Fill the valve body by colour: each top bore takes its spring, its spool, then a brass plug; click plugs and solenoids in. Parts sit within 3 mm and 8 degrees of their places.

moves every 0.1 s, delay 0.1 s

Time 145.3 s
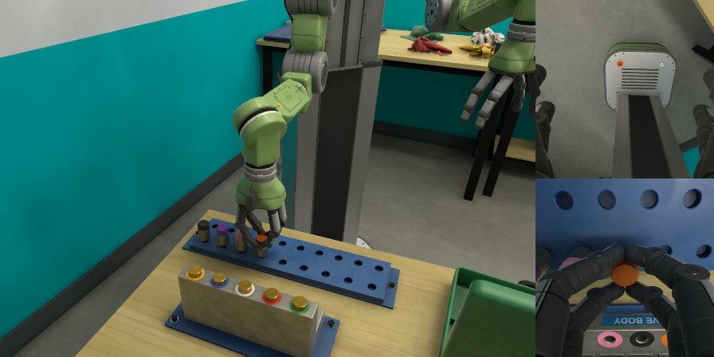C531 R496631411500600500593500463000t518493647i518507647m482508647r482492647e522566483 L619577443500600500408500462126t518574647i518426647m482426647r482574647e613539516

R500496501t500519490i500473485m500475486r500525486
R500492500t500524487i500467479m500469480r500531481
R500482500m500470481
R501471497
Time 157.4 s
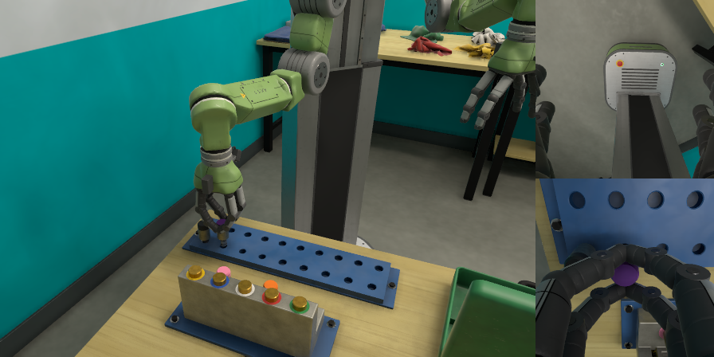C531 R475626419500600500593500464000t519496646i518506646m482505646r482495646e521566481 L619577443500600500408500462126t518574647i518426647m482426647r482574647e613539516

R517460479
R526471466
R531484457
R534492454
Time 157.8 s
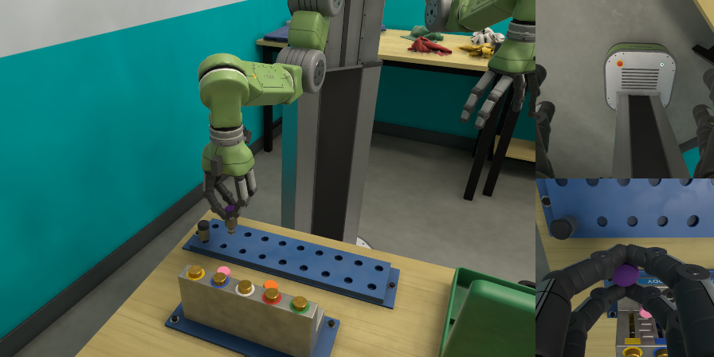C531 R483613409500600500593501464000t519496646i518506646m482505646r482495646e518564477 L619577443500600500408500462126t518574647i518426647m482426647r482574647e613539516

R535493453
R536494454499500499500
R536493455
R535493455
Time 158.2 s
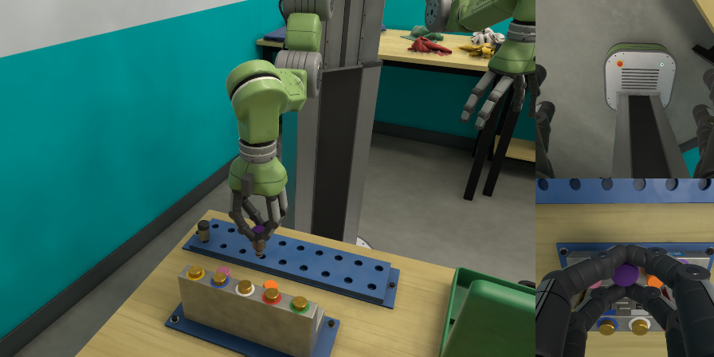C531 R495611392500600501593501464000t519496646i518506646m482505646r482495646e516562464 L619577443500600500408500462126t518574647i518426647m482426647r482574647e613539516

R534495456
R527509465
R518524476
R509530489
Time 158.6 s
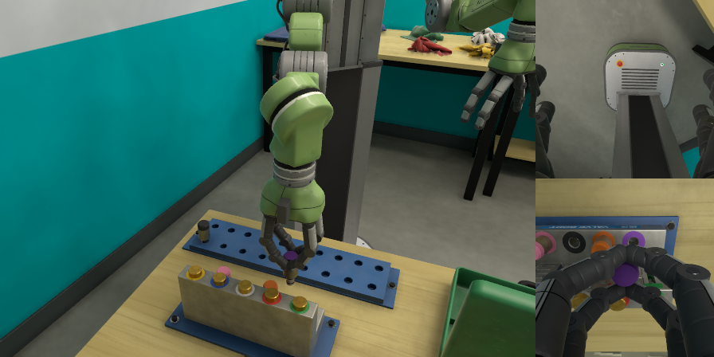C531 R510612373500600501593501464000t519496646i518506646m482505646r482495646e518558449 L619577443500600500408500462126t518574647i518426647m482426647r482574647e613539516

R503526497
R500516502
hold
R500500501
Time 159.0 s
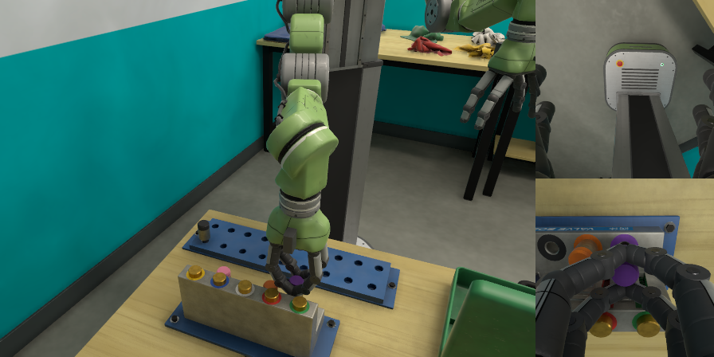C531 R511621371500600501593500464000t519496646i518506646m482505646r482495646e518559447 L619577443500600500408500462126t518574647i518426647m482426647r482574647e613539516

hold
hold
R500501501
R499504500
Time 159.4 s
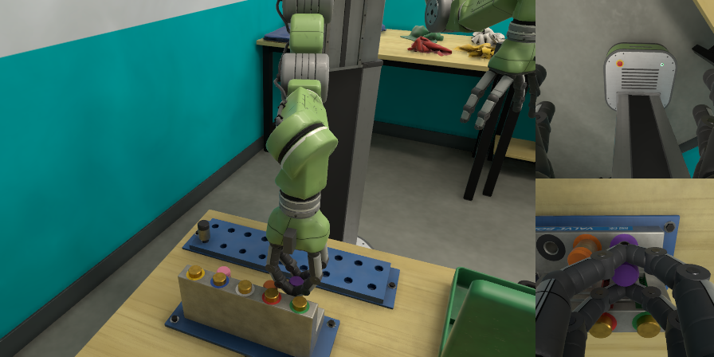C531 R511622371500600500593500464000t519496646i518506646m482505646r482495646e518559447 L619577443500600500408500462126t518574647i518426647m482426647r482574647e613539516

R499508501
R500510501
R501511501
R500509500
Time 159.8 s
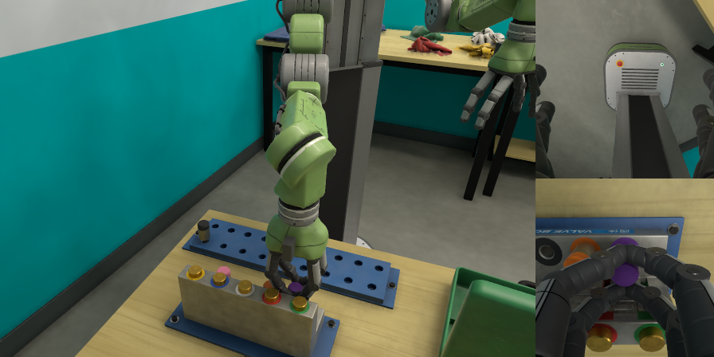C531 R511625371500600500593500464000t519496646i518506646m482505646r482495646e518559447 L619577443500600500408500462126t518574647i518426647m482426647r482574647e613539516

R500505501
R500501501
hold
hold
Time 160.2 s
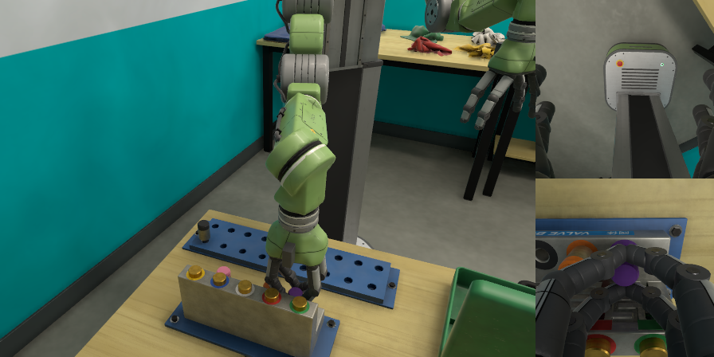C531 R511628370500600500593500464000t519496646i518506646m482505646r482495646e518559447 L619577443500600500408500462126t518574647i518426647m482426647r482574647e613539516

Rt500518489i500472483m500473483r500527483
R500498501t500506495i500487492m500488492r500513492
R500497501t500492500i500504499m500505499r500495499
R500495501t499488501i500511501m500511501r500488501
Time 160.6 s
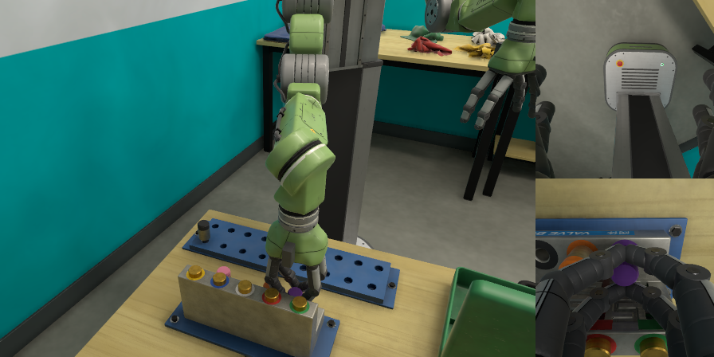C531 R511628370500600500593500464000t519495646i518506646m482506646r482495646e518559447 L619577443500600500408500462126t518574647i518426647m482426647r482574647e613539516

R498485503r500489501
R494477509i500508501
R483480522t500498500
R471489535500501500500m500502500
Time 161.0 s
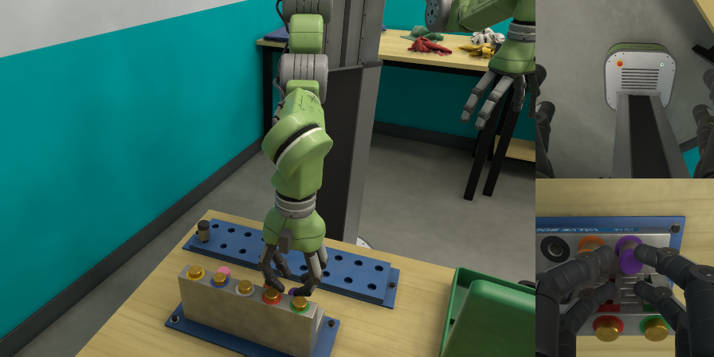C531 R509621372500600500593500464016t518484647i518516647m482516647r482484647e518560449 L619577443500600500408500462126t518574647i518426647m482426647r482574647e613539516

R465494542r500499500
R463495543501501500500
R464495543501501501500
R464495542
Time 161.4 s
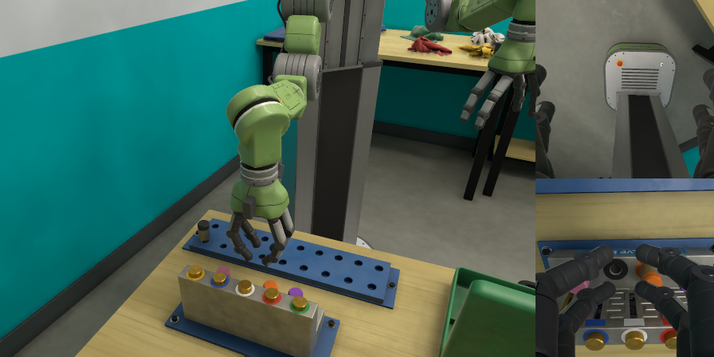C531 R494618389501600499593499463018t518483647i518517646m482517647r482483647e516563462 L619577443500600500408500462126t518574647i518426647m482426647r482574647e613539516

R464495542501501500500
R463495542501501500500
R463495543
R463497543501501501500
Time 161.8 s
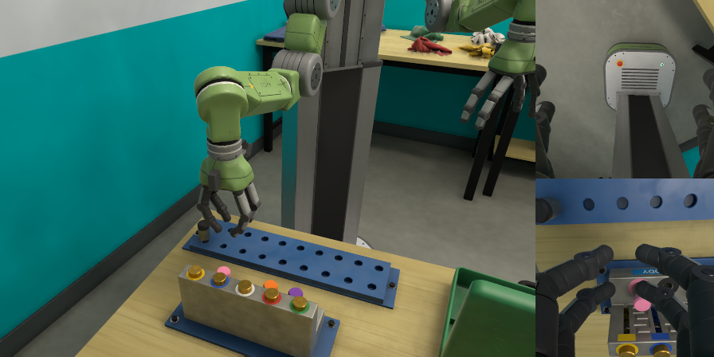C531 R479616406501600499592499462018t518483647i518517646m482517647r482483647e516564472 L619577443500600500408500462126t518574647i518426647m482426647r482574647e613539516

R464502542
R468510538
R479524525
R491535513
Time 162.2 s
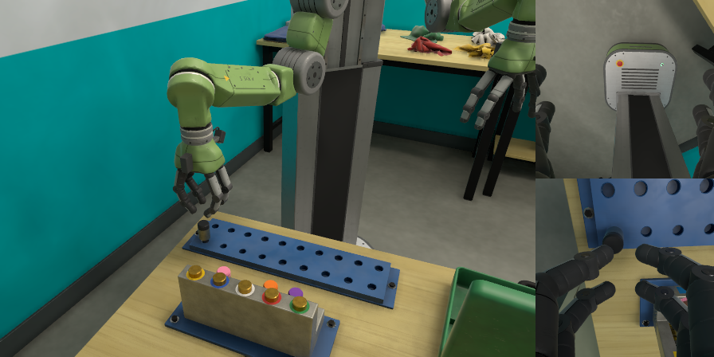C531 R465618422500600499592499461018t518483647i518517646m482517647r482483647e517564478 L619577443500600500408500462126t518574647i518426647m482426647r482574647e613539516

R498533504
R500524501
R501513500
hold
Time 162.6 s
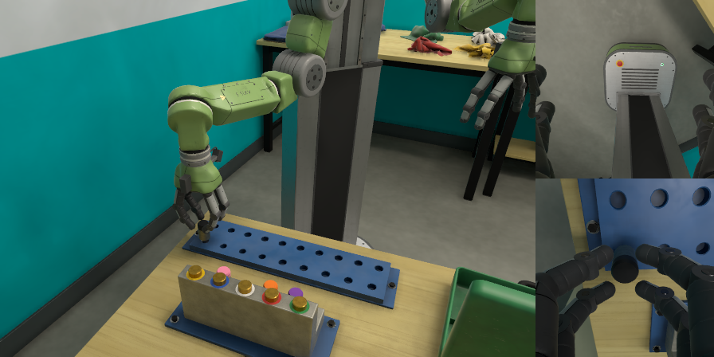C531 R464630424500600500592500461018t518483647i518517646m482517647r482483647e518566479 L619577443500600500408500462126t518574647i518426647m482426647r482574647e613539516

R500499501
hold
Rt500503500i500498500m500497500r500503500
R500500501t500505500i500495500m500495500r500505500
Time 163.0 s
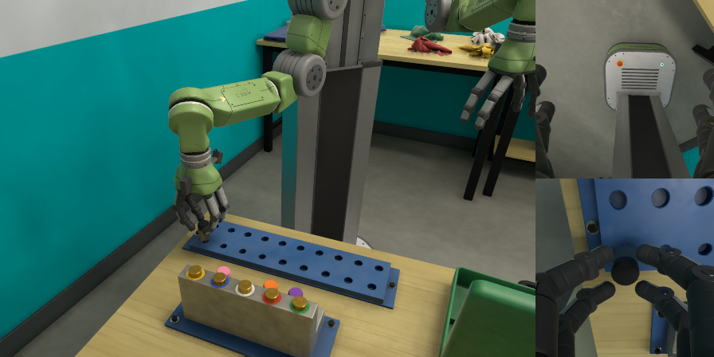C531 R464631424500600500592500461018t518483647i518517646m482517647r482483647e518566479 L619577443500600500408500462126t518574647i518426647m482426647r482574647e613539516

Rt500505500m500495500r500505500
R500500501500499500500t500505500i500495500m500495500r500505500
Rt500505500i500495500m500495500r500505500
R501500501500498500500t500505500i500495500m500495500r500505500
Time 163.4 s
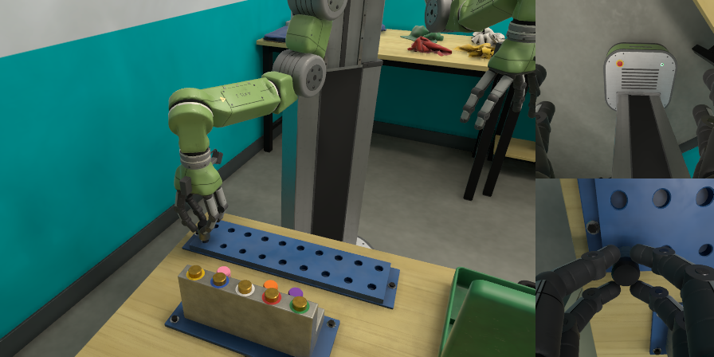C531 R464631424500600500592500461007t518489647i518512646m482512647r482488647e518566479 L619577443500600500408500462126t518574647i518426647m482426647r482574647e613539516

Rt500505500i500495500m500495500r500505500
Ri500495500m500495500r500505500
R500499501500499500500t500505498i500494497m500493497r500507497
Rt500514493i500481490m500481490r500519490
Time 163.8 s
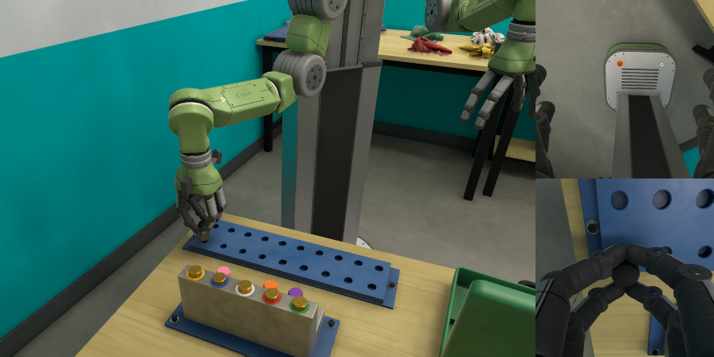C531 R464631424500600500593500463000t518494647i518508647m482507647r482493647e518566479 L619577443500600500408500462126t518574647i518426647m482426647r482574647e613539516

R500498501t500521488i500470482m500470482r500530482
R500495500t500523487i500469481m500468480r500531480
R500492500t500522487m500469480
R500483501
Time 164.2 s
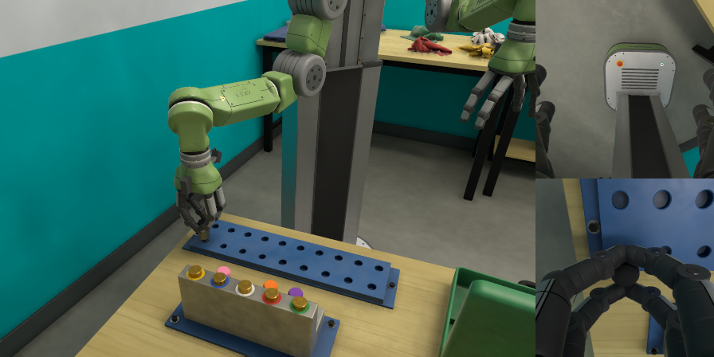C531 R464630424500600500593500464000t519496646i518506646m482505646r482495646e518566479 L619577443500600500408500462126t518574647i518426647m482426647r482574647e613539516

R501473500
R505463493
R510460484
R517469471
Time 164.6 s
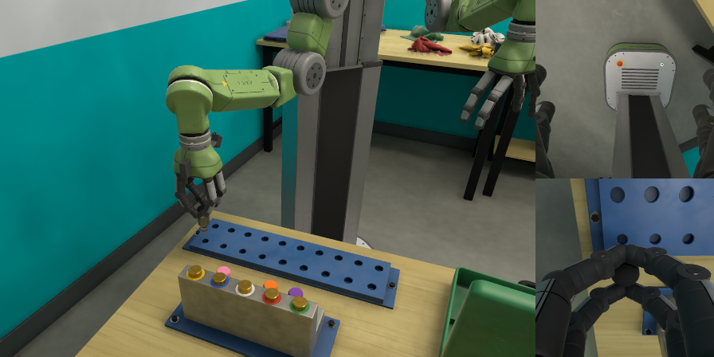C531 R465619422500600500593500464000t519496646i518506646m482505646r482495646e518565478 L619577443500600500408500462126t518574647i518426647m482426647r482574647e613539516

R523482461
R526490456
R526492455
R527493456499500499500
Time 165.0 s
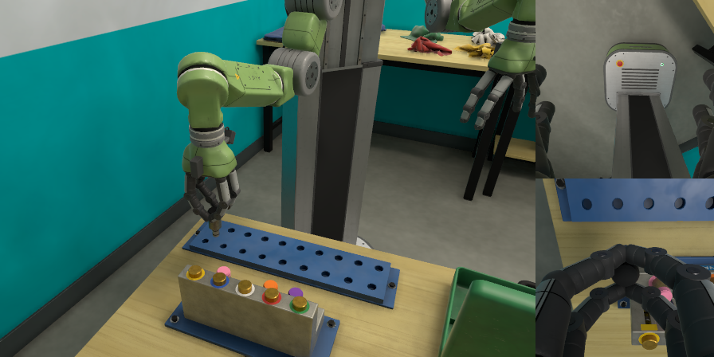C531 R475611405500600501593501464000t519496646i518506646m482505646r482495646e514563471 L619577443500600500408500462126t518574647i518426647m482426647r482574647e613539516

R527493456
R527493456
R525496458
R518511470
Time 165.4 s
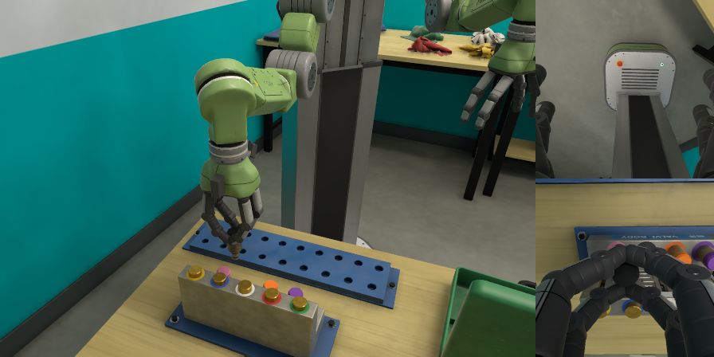C531 R484609388500600501593500464000t519496646i518506646m482505646r482495646e512561459 L619577443500600500408500462126t518574647i518426647m482426647r482574647e613539516

R510526483
R504531494
R501524500
R500513502
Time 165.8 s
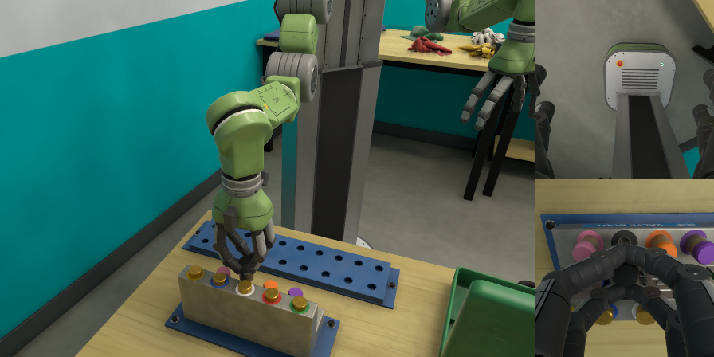C531 R490619379500600501593500464000t519496646i518506646m482505646r482495646e512560452 L619577443500600500408500462126t518574647i518426647m482426647r482574647e613539516

R500504502
hold
hold
R500501502
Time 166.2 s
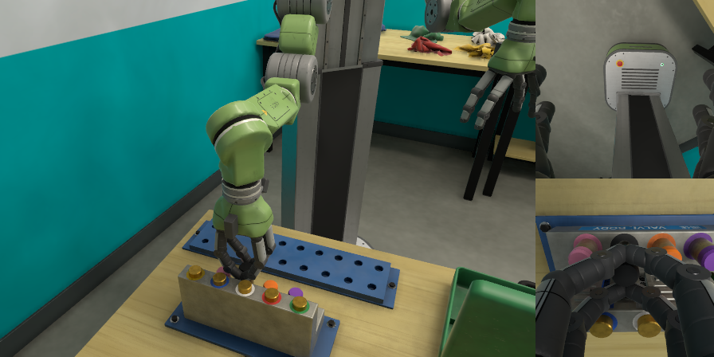C531 R490622379500600500593500464000t519496646i518506646m482505646r482495646e512561453 L619577443500600500408500462126t518574647i518426647m482426647r482574647e613539516

R500503502
R500507502
R500510501
R500512501
